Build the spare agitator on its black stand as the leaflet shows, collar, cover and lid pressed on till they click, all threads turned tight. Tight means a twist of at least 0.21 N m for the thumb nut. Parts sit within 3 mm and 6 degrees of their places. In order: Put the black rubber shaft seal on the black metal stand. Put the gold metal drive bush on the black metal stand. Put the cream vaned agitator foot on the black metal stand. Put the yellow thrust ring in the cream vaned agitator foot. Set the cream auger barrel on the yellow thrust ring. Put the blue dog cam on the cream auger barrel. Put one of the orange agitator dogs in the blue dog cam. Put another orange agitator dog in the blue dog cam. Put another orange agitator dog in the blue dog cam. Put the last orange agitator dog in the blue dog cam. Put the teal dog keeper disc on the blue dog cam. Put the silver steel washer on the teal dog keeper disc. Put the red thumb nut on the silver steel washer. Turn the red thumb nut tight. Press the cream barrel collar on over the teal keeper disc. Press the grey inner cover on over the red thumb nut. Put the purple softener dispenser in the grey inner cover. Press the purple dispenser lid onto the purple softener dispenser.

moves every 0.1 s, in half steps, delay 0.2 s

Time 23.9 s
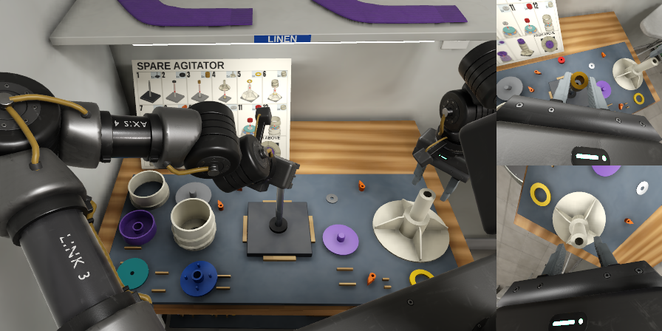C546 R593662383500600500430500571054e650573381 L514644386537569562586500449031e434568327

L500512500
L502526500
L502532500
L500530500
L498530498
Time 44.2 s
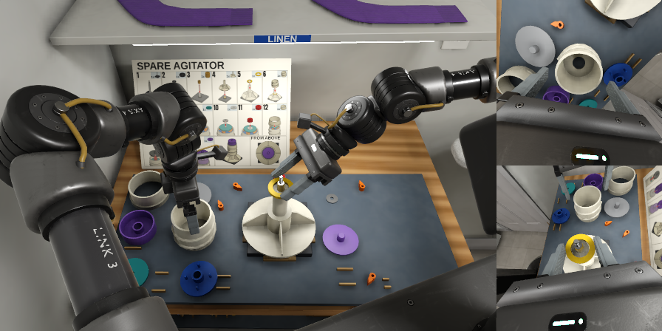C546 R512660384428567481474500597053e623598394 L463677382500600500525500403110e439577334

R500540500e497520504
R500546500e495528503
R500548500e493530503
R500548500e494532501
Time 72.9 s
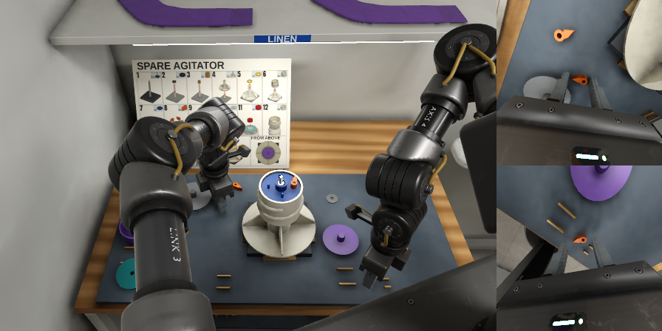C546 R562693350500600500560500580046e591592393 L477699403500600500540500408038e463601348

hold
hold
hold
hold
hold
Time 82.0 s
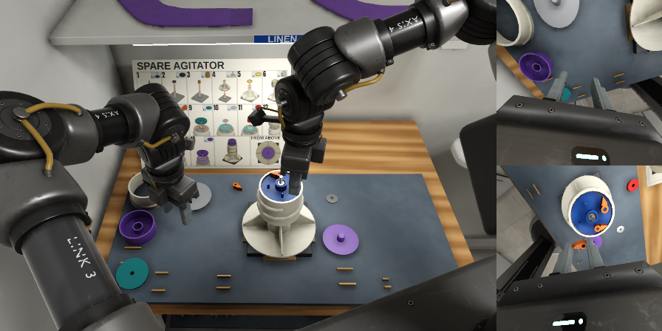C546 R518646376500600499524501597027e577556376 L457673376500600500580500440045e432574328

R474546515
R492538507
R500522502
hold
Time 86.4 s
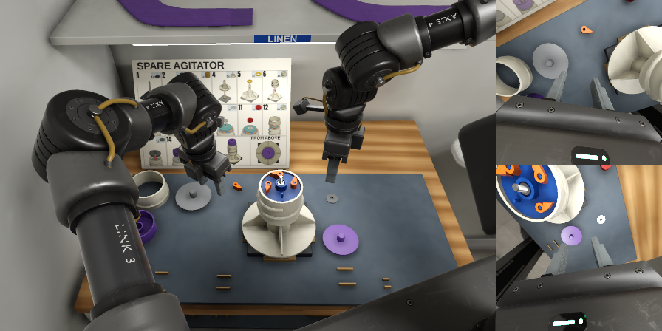C546 R546657392500600499534501594046e605563386 L478679404510599513580500440045e449587342

R559560512502520500500 L539550555509500494500
R534548505500512500500 L525540536
R516538501500506498503 L514532519
R504520501 L504518509
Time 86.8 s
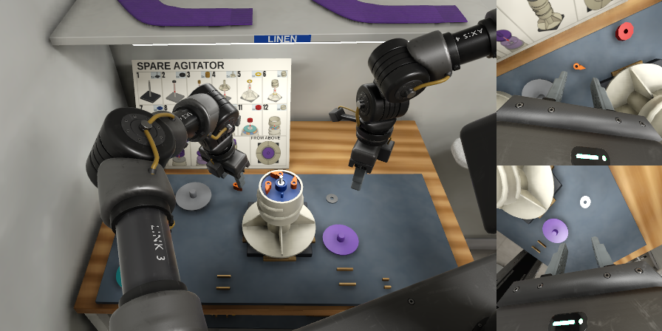C546 R561669395499600500549501587046e615571390 L487690417515597520580500440045e460598347

hold
L500500500
hold
hold
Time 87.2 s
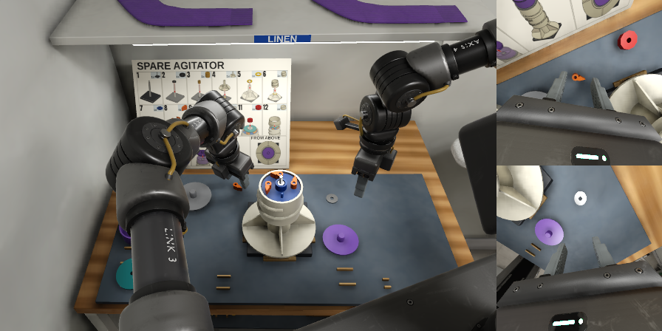C546 R562673395500600500551500586049e615573390 L488693418515597521580500440045e462601348

R500500500
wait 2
L500510500
L500522500
L500528500
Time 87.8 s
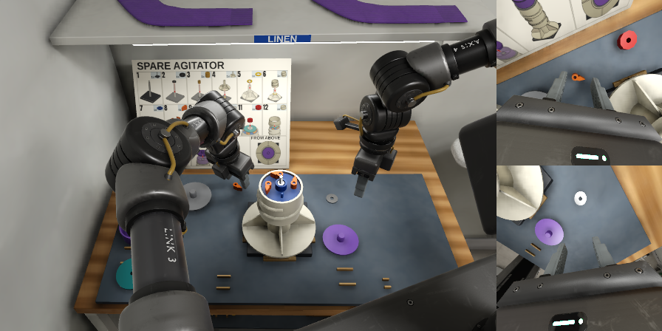C546 R562673395500600500551500586049e615573390 L489693418515597521580500440045e462601348

L500524502
hold
L500504498500500498500
hold
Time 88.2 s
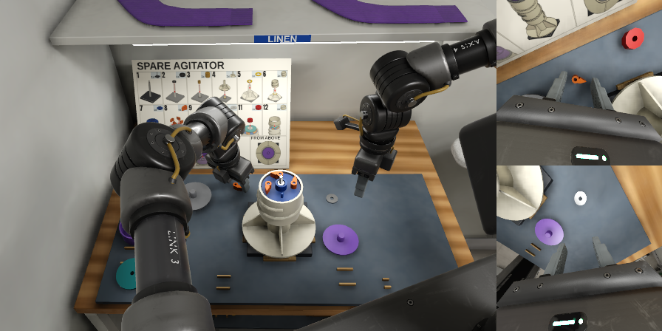C546 R562673395500600500551500586049e615573390 L488697419515597521580500440045e463604348

L498500500500500500472
hold
hold
hold
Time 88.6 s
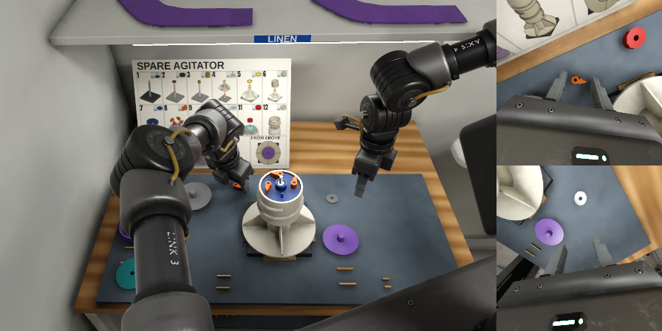C546 R562673395500600500551500586049e615573390 L488698418516596521580500440045e462604348

hold
hold
hold
hold
L500482498
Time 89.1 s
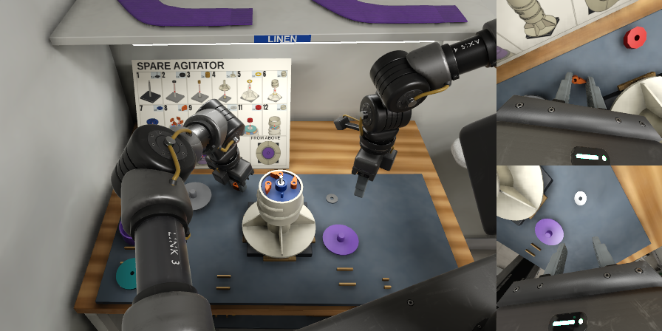C546 R562673395500600500551500586049e615573390 L488698418516597521580500440027e462604348

L500460498
L500430498500496500500
L501410494500494500500
L505396485500490500500
L507394475500486500500
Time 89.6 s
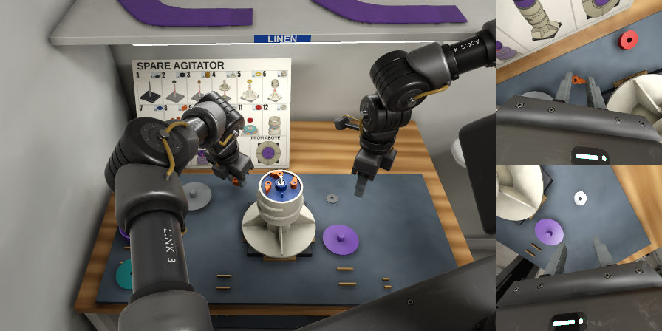C546 R562673395500600500551500586049e615573390 L488691418515597521581500441027e461599348

L514394464498482500500e475414474
L516398454498480500500
L522406443498478500500
L526414434500478500500
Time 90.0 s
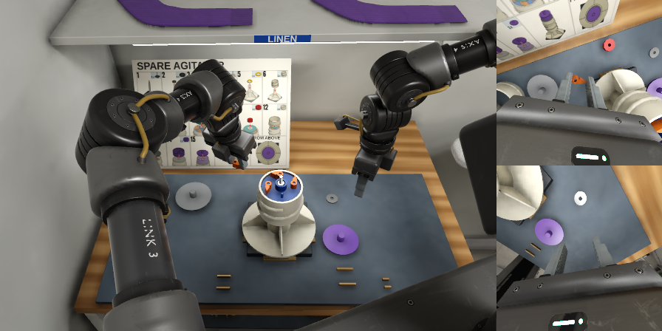C546 R562673395500600500551500586049e615573390 L490670414513596523586500449027e455584344

L534426425500478500500
L539434420498478500500
L546448416498478500500
L555458413498478500500
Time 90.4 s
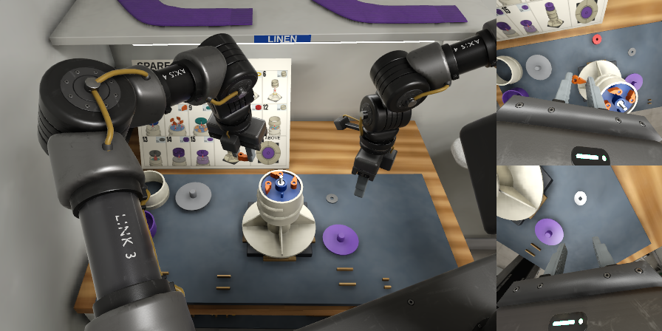C546 R562673395500600500551500586049e615573390 L496651399509596525593500464027e450568336

L564478417498482502500
L570496429498484502500
L565524452498488500500
L550542476e538516522
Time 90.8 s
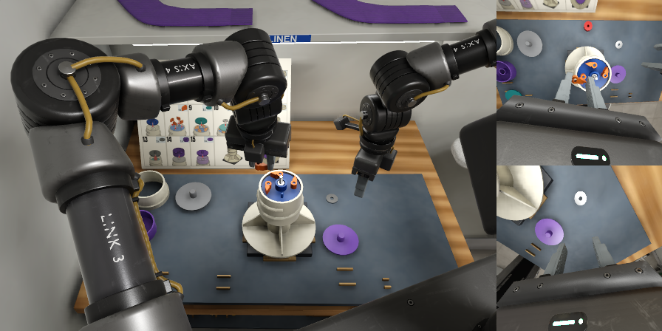C546 R562673395500600500551500586049e615573390 L505644385506596526597500476027e451562335

L528546492
L511538498500498500500
L500522500
hold
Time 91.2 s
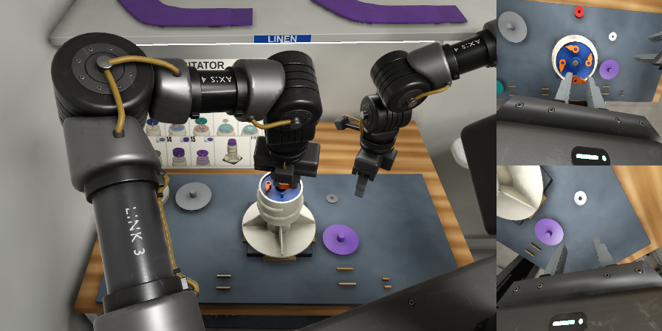C546 R562673395500600500551500586049e615573390 L516651378505597525598500481027e459565339

hold
hold
hold
hold
hold
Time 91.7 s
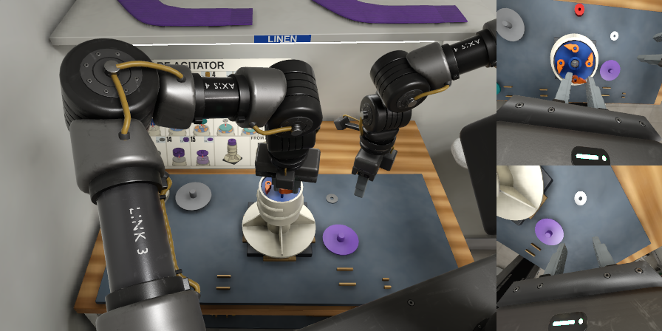C546 R562673395500600500551500586049e615573390 L516653378504597526598500482027e459566339

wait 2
L500502500498502498500
L500504500
L500506500498502498500
L500508500
L500510500
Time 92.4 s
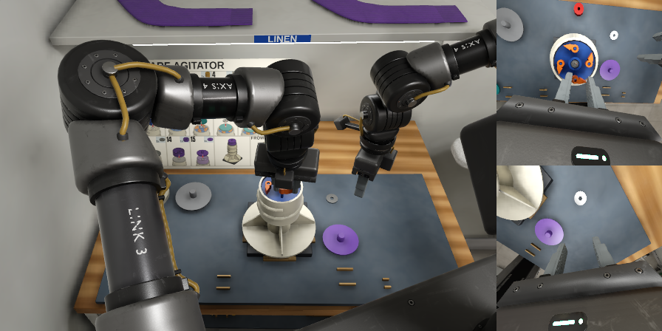C546 R562673395500600500551500586049e615573390 L516653378506597525598499481027e458567339

L500510500
L500514500
L500518500
L500514498
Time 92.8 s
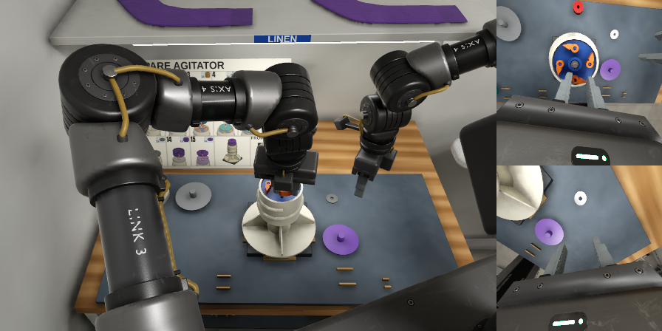C546 R562673395500600500551500586049e615573390 L516655378506597525598499481027e458568340

L500506498
hold
L500500500
hold
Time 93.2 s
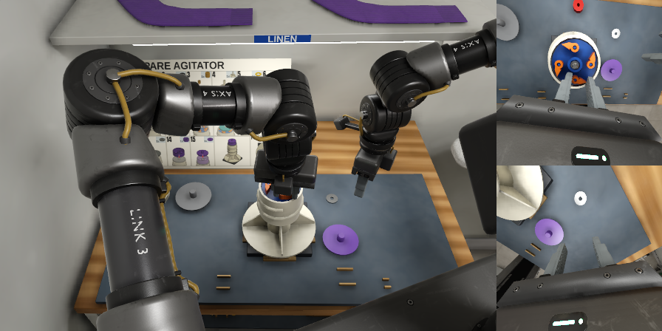C546 R562673395500600500551500586049e615573390 L516658378506597525598499481027e458570341

hold
hold
L500502500500500500510
hold
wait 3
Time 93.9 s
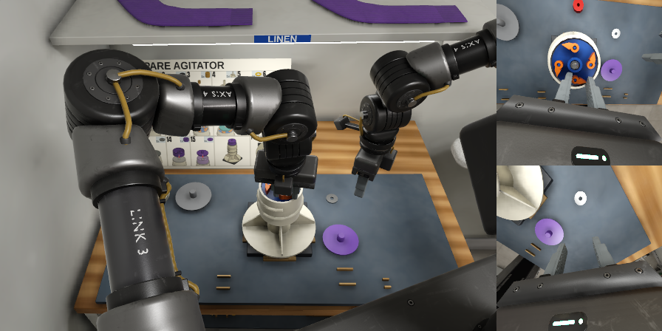C546 R562673395500600500551500586049e615573390 L516658378506597525598499481031e458570341

hold
L499480496
L493462492500500500503
L469456483498502500500
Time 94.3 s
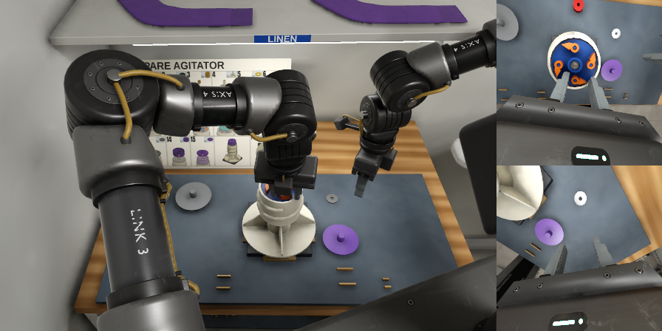C546 R562673395500600500551500586049e615573390 L516657378506597524598499481037e458569341

L438466475494502501505
L408490470489502502500
L392514469485502505507
L390532469480502506500e429512467
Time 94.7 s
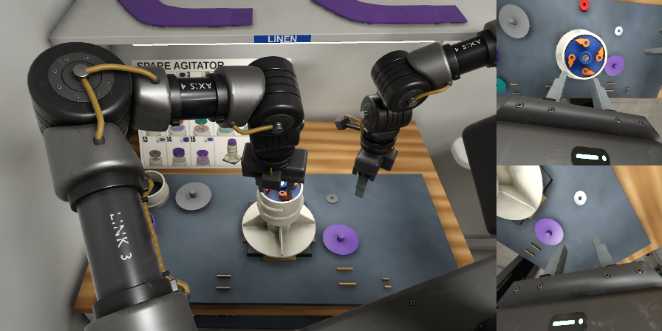C546 R562673395500600500551500586049e615573390 L508650375506597522598499480045e452565337

L392540469478502506508
L394544470478502508500
L396546470478502508508
L396548472478502508500
